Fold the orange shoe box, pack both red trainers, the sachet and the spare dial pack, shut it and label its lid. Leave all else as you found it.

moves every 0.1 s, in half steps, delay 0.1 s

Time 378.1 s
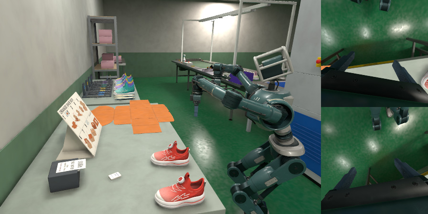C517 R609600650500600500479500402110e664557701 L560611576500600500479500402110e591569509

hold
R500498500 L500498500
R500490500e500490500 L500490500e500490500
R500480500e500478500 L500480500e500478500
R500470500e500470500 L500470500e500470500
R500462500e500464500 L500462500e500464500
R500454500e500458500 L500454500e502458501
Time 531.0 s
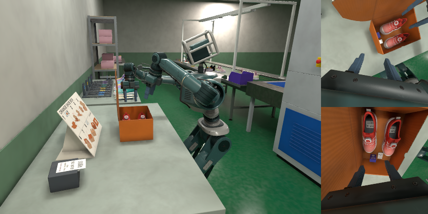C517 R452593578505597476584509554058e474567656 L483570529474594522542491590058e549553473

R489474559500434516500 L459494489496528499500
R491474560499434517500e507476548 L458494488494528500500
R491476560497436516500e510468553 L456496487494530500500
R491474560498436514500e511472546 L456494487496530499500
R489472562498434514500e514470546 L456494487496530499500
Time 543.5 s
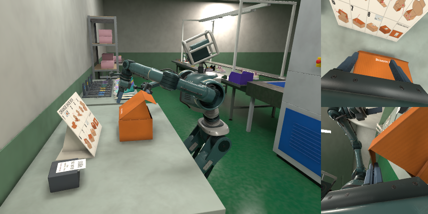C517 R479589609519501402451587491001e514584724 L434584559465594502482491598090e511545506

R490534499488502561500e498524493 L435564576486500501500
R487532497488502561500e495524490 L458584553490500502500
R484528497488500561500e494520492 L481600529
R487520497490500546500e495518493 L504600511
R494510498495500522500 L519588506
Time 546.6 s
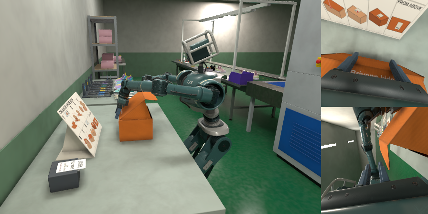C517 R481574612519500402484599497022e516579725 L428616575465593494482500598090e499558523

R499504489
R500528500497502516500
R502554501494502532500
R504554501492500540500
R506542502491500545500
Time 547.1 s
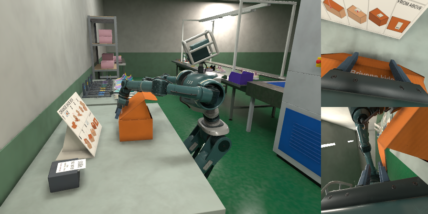C517 R481579607519501402477597496022e513582723 L428616575465593494482500598090e499558523

R506534502492500546500
R504534501492500546500
R502534501491500545500
R499532502491500545500
R496530502492500546500
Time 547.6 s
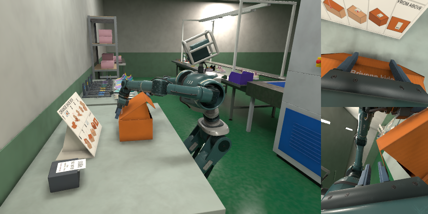C517 R483589608519501402438578489022e515586724 L428616575465593494482500598090e499558523

R495530503492500546500
R492528504491500545500
R490528502491500545500
R490528499491500545500e497510497
R488526498491502545500e497512495
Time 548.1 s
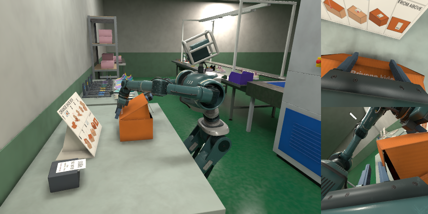C517 R482597608519501402411543484022e516591723 L428616574465593494482500598090e499558523

R487526500491502545500
R488526498493500542500
R493526499494500532500
R500526500497500519500
R507524501499500504500
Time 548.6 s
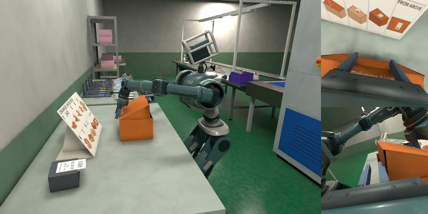C517 R479604608518501402402505482022e515596721 L428616574465593494482499598090e499558523

R512520502501500493500
R513510503504500480500
R513498503506500471500
R507496501504500480500
hold
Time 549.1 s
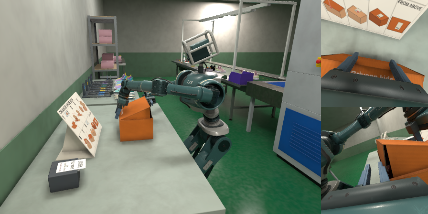C517 R482608609518501402403515483022e517596722 L428616575465593494482499598090e499558523

hold
hold
L500458500
L506418502500500497500
L539420507501500490500
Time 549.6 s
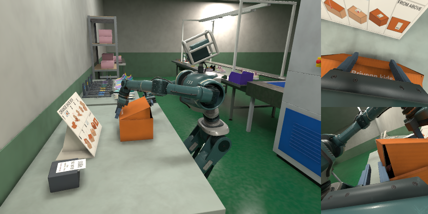C517 R483608609518501402403518483022e517595722 L428613575465593494482500598090e500556523

L575448514503500484500
L594460516504500480500
L598468518504500480500
L597476519504500480500e517476480
L591484517504500483500e516478482
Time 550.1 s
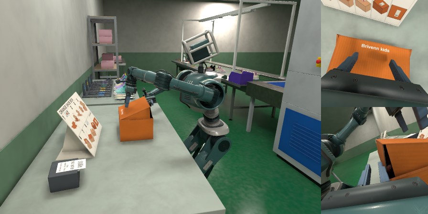C517 R483608609518501402403518483022e517595722 L447597578478597496482500598090e504547519

L573506512502500488500
R503500500 L553526508
R510498501 L529524506
R515496510 L512512502
R507498545 L509520502
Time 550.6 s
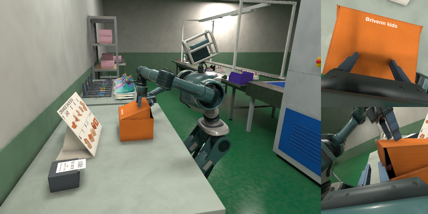C517 R484608609518501402403518483022e517595723 L464598581486599498482500598090e506545515

R494496579 L509534502
R486486593 L509542502
R485474592 L507538501
R484462586 L504524501
R486456578
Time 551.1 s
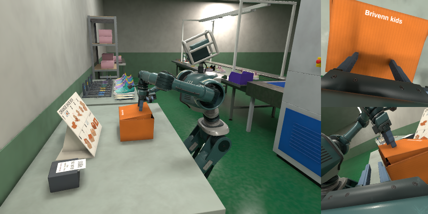C517 R482605628517501402403518483022e527583730 L467606582486599498482499598090e505548514

R493470549 L500500500
hold
hold
R498500499
hold
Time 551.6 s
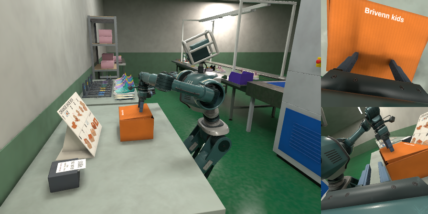C517 R480599639518501402403518483022e532577732 L467607582486599498482500598090e505549514

hold
L500508500
L500518500
R500500500 L500522500
L500520500
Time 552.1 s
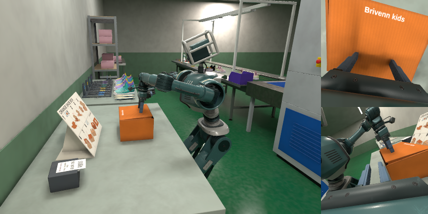C517 R480599639518501402403518483022e532577732 L467609582486599498482500598090e505550514

L500514500
hold
hold
hold
hold
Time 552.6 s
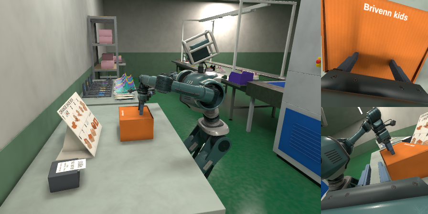C517 R480598639518501402403518483022e532577732 L467612582486599498482500598090e504551514

hold
hold
L500458500
L501420490497502500460
L494434445488516505460
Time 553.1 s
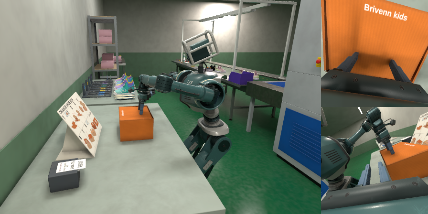C517 R480599639518501402403518483022e532577732 L467609582486599498482500598090e505549514

L486472393475530511460
L484490368470536511500
L483490365468538513500
L484488371468538513500e558494431
L482488369467538514460
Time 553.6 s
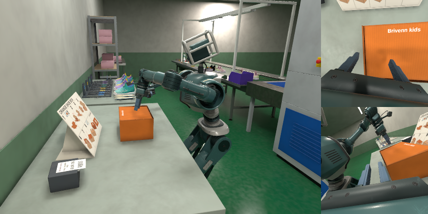C517 R480598639518501402403518483022e532577732 L464599555475595482507520598081e515545499

L482486369467538514464
L482488372468538513500
L481488374468538513500
L482488372468540513500e583526442
L482486372468540513500e588526449
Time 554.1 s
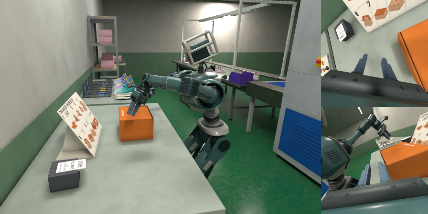C517 R480598639518501402403518483022e532577732 L458595519453583469536550579037e535549481

L481486374468538513500
L483486375468538513500
L483488375468538513500
L476494380468538513500
L465504384471536512500
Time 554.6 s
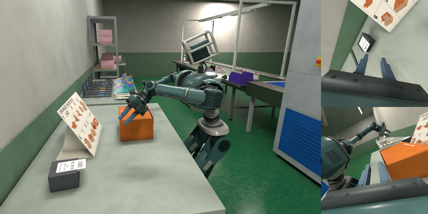C517 R480598639518501402403518483022e532577732 L453592485432566468551574544036e558559469

L445526401478526510500
L427546419485518505500e461500506
L413564445492510504500e427494514
L412566465e414498521
L445546485500500500500
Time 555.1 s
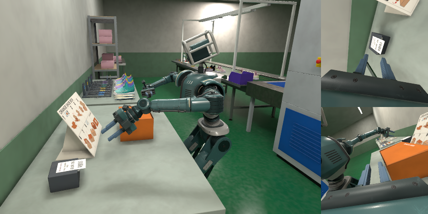C517 R480599639518501402403518483022e532577732 L437600459421555473552584518036e555563469

L480516499
hold
hold
hold
hold
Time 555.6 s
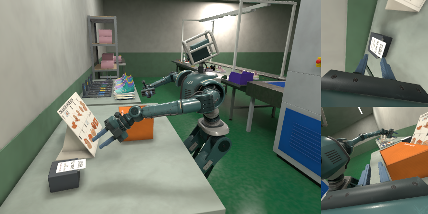C517 R480598639518501402403518483022e532577732 L430606457421555473552584518036e548563471

L499500502
hold
L496506499
L481534492
L465564483
L457578479500498500500
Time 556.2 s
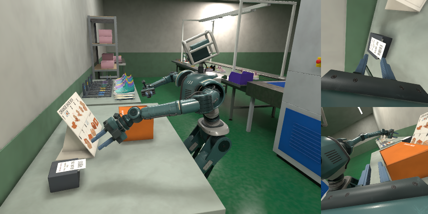C517 R480598639518501402403518483022e532577732 L428609457421555473552584518036e545564472

L459570481
L463548485
L469530487
L471524488
L472520490500500500464
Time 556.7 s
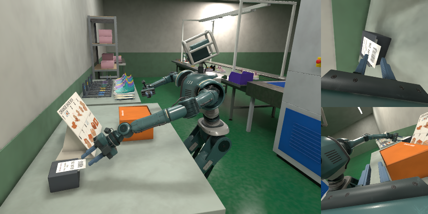C517 R480598639518501402403518483022e532577732 L417625452421555472552584518036e531571478

L482510493
hold
L500496500
L500494500
L498492499
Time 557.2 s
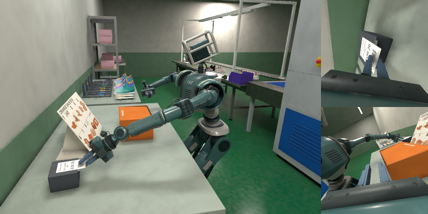C517 R480598639518501402403518483022e532577732 L414627451421555472552584518011e527573481

L500508500
L503510500
L503506500
hold
hold
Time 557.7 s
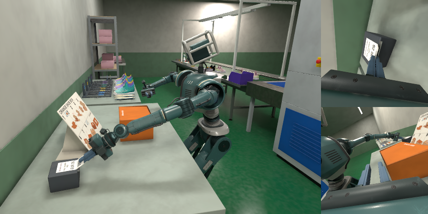C517 R480599639518501402403518483022e532577732 L413624450420553472550584518000e527572481

L515472504
L528438510e535454477
L547416516
L554418520
L569426524
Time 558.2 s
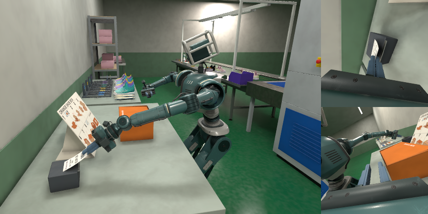C517 R480598639518501402403518483022e532577732 L419613452421554472551584518000e534565477

L583426531
L589428534
L588430538
L582438551
L575446569500502500500
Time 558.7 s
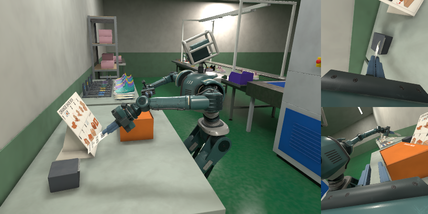C517 R480598639518501402403518483022e532577732 L440593461421555472551584518000e559561468

L554462591
L534476608500504500500e507488501
L518490615e483476504
L510498618500504500500e464472509
L506504620501504498500e450466513
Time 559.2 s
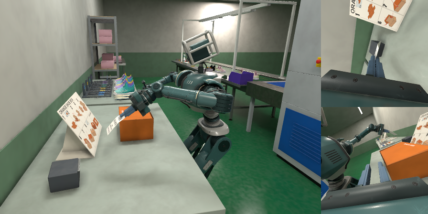C517 R480599639518501402403518483022e532577732 L454584486420554474552584517000e566561468

L506504620501504498500e440464518
L506504620500506500500e431464525
L504504619e425458533
L503502620502504501500e418454544
L504504619502506501500e418458554
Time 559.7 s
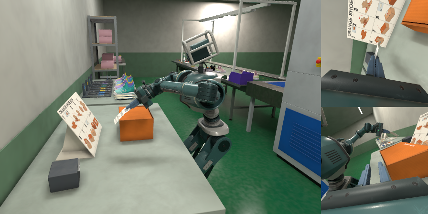C517 R480598639518501402403518483022e532577732 L456585519419554477552584515000e548550474

L507504619e416460562
L505502617500504500500e414462574
L504502619500506500500e419466583
L504504619501506498500
L505504617501504498500
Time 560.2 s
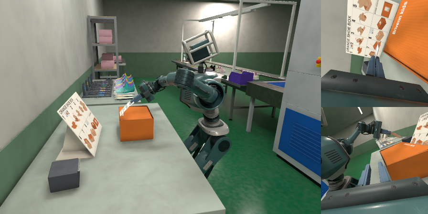C517 R480598639518501402403518483022e532577732 L457586552418554481553584513000e525539493

L507502619500504500500
L504502619500506500500e447486609
L503504610
L504502569
L503500521500502500500
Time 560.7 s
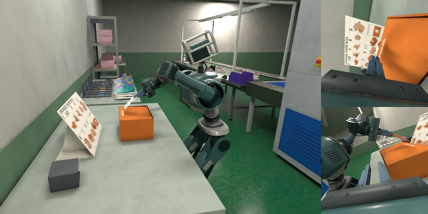C517 R480598639518501402403518483022e532577732 L459587584418555484554584511000e509535521

hold
hold
L500522494
L502544488
L508548491
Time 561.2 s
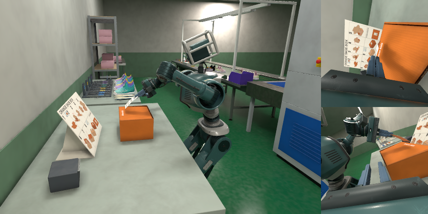C517 R480598639518501402403518483022e532577732 L459589587418555484554584510000e507536523

L514538499
L520534504500498500500
L520534504
L519536503
L516536503
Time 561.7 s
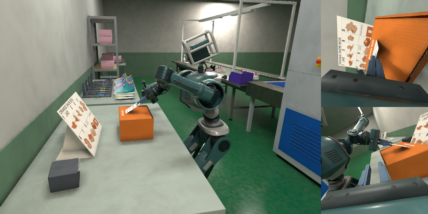C517 R480599639518501402403518483022e532577732 L463600586418555484554584511000e504541525

L513538503
L510536503500500500514
L506520500
L503504500
L500494500
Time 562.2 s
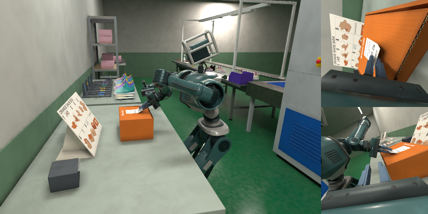C517 R480599639518501402403518483022e532577732 L466609586418555484554584511012e501546528

L502492501
L512488502
L520484504e506484505
L523482504
L520484504501500498500
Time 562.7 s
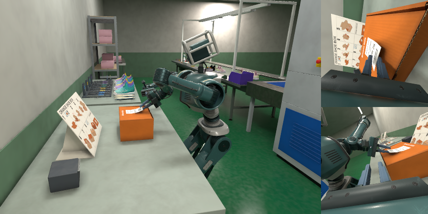C517 R480599639518501402403518483022e532577732 L468606587418555484554584511014e502544528

L496496499503500487500
L468504494504500474500
L461510490505500473500
L468514494505500478500
L484520497503500487500
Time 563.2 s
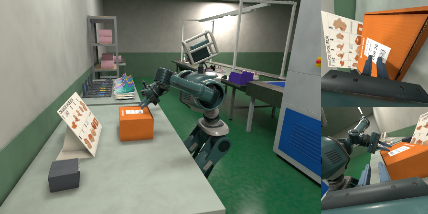C517 R480598639518501402403518483022e532577732 L465605586427567485565575513014e504544523

L493520499
L487498497
L473474495
L448476490
L429494485
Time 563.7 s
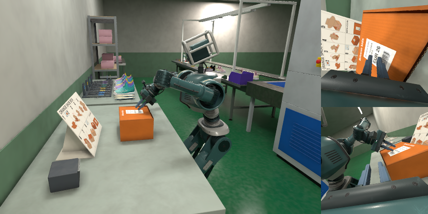C517 R480598639518501402403518483022e532577732 L460606585431571486569571514014e504545521

L435508484
L455514491
L479518498
L494522500
L500514500
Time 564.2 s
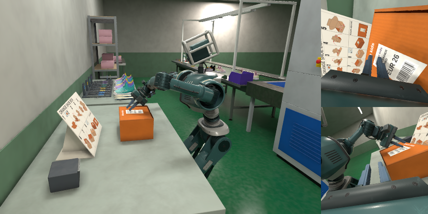C517 R480598639518501402403518483022e532577732 L447607583431571486570570514014e503549520

hold
hold
L508466488500500497540e513474488
L516428475501500496540
L530422455502500494540
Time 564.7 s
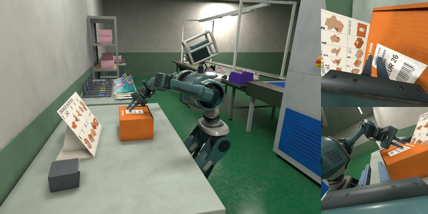C517 R480599639518501402403518483022e532577732 L447606582431571486570570514017e504548519

L540438437501500490540
L544444430501500490535
L547444427501500490500
L547446427502500488500
L547446427502500488500
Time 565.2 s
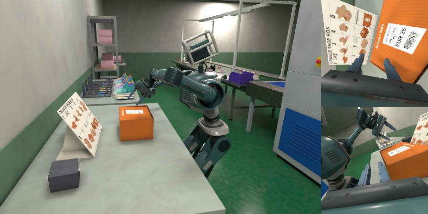C517 R480599639518501402403518483022e532577732 L458588565437576488575565515062e517540501

L547444427502500488500
L544448433502498488500e564494452
L526470460e540494474
L509490487
hold
